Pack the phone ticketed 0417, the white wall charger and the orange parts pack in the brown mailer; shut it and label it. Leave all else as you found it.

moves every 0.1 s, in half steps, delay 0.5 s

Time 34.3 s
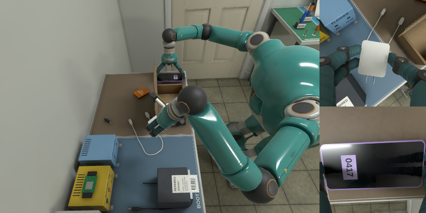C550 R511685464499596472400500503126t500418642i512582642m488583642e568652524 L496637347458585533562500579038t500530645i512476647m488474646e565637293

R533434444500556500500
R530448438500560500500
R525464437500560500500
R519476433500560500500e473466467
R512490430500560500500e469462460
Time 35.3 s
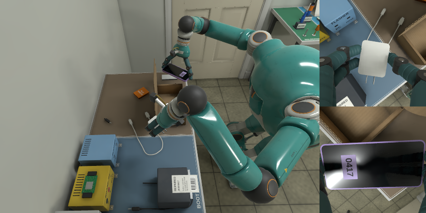C550 R521660441480596481430499572126t500418642i512581642m488583642e559636514 L496637347458585533562500579038t500530645i512476647m488474646e565637293

R463518422500552500500e469474405
R454510427500542500500e477480410 Li500507498
R462506446500524500500
R476500468498510501500
R488496486
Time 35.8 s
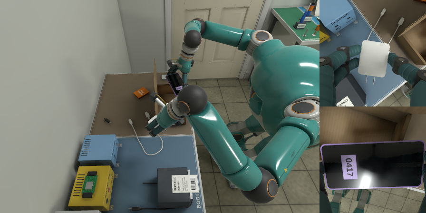C550 R518664421473596494480500598126t500418642i512581642m488583642e549630494 L496637347458585533562500579038t500530645i512476647m488474646e565637293

hold
hold
hold
R501512502501500502500
R502524504
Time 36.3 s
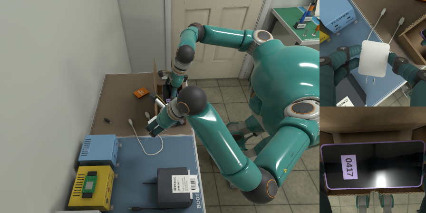C550 R509665408473596500501500600126t500418642i512581642m488583642e545627478 L496637347458585533562500579038t500530645i512476647m488474646e564637293

R502540504
R501552502
R502558499
R502556499
R502544499
R501532502
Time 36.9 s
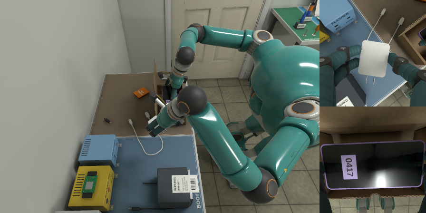C550 R509669409472596500501500600126t500418642i512581642m488583642e545630479 L496637347458585533562500579038t500530645i512476647m488474646e565637293

R500522500
R500516500t500510504i500494502m500490504
R500508500t500503502i500498501m500497502
Rt500499500i500501500m500501500
Rt500498499i500502499m500502499
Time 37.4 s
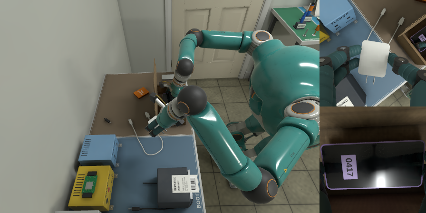C550 R509683409472596500501500600126t500418642i512581642m488583642e544637481 L496637347458585533562500579038t500530645i512476647m488474646e565637293

Rt500497498i500503498m500503498
Rt500496496i500505496m500505496
Rt500496496i500504497
hold
Rt500498499m500501499
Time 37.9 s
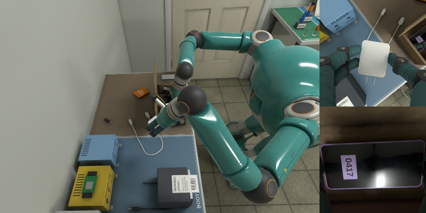C550 R509686409472596500501500600126t500416641i512582642m488584642e544638481 L496637347458585533562500579038t500530645i512476647m488474646e565637293

hold
Rm500499500
hold
hold
R500490500 L510506506
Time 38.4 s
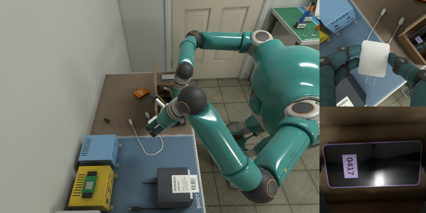C550 R509686409472596500501500600126t500411637i512587638m488588638e544638481 L496637347458585533562500579038t500530645i512476647m488474646e565637293

R500474500t500506504i500497503m500496503 L523514517499498498500
R500446500t500513508i500489507m500489507 L537524535
R500420500t500513508i500488508 L547534554498496496500
R501410502502498499500t500512505i500487506m500488506 L547540570497494495500
R505410509502496499500t500510502i500487503m500489503 L540542583495494496500
R507418539502490499500i500487501m500490502 L530542590494494494500e466502539
R508430573502484499500t500503500i500488500m500487501e525446568 L521540593496492493500e463492545
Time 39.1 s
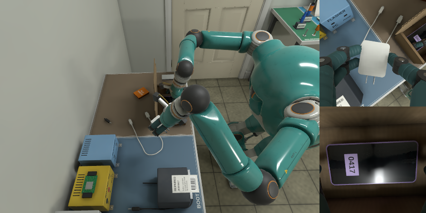C550 R509680409472596500501500600126t500416640i512585641m488584640e544635480 L500640351459585532561500579038t500530645i512476647m488474646e566639292

R508444600502480499500t500502500i500489500m500487500e537454594 L514536597496492493500
R509458613502476499500t500506500i500488500m500488500 L507534598496494493500
R504472616503474496500t500510500i500488500m500488500 L501532599497494495500e457494576
R498482615503476496500t500510500i500488500m500488500 L494532599497494495500e463482575
R488494609504476498500t500509500i500495500m500490500 L489528594498496496500t500491498i500508498
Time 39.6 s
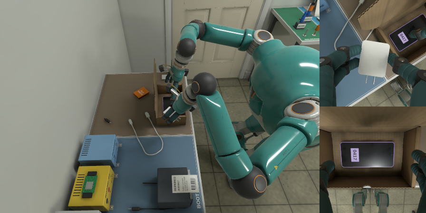C550 R511657417472596499493499600117t500431646i512564647m488567647e548622487 L510652373461588526556500583038t500530645i512476647m488474646e559640300

R475506606504474498500t500508500i500495500m500495500 L487526586499496498500t500490498m500508498
R458518600504476498500t500509500m500497500 L490516562t500491498m500507498
R442528590504476498500t500509500 L493510538500500500500t500492498i500507498
R427536571504476498500t500500499i500497500m500496500 L495504516
R415540553502478499500t500503500i500494500m500494500
